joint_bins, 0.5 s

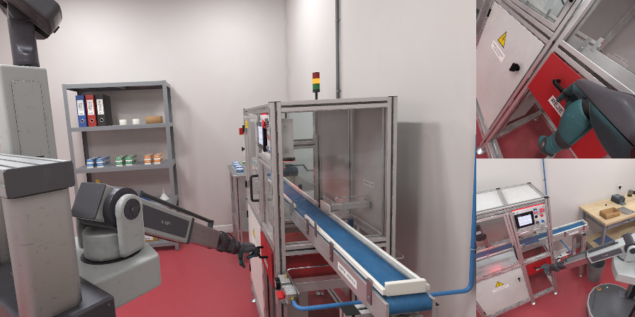R joints -12 61 204 -76 -22 92, 807 105 689, 36 -5 -93, 90 -25 35, 47, tips 15 2 122, 15 92 121, 6 36 87, -9 32 78, -18 32 70. Torso joints 671. Camera -377 -820 1397, 77 63 -13, 63 -78 -5

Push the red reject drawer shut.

133 129 134 129 132 125 129 128 128 128 128 128 128 128 128 128 128 128 128 128 128 128 128
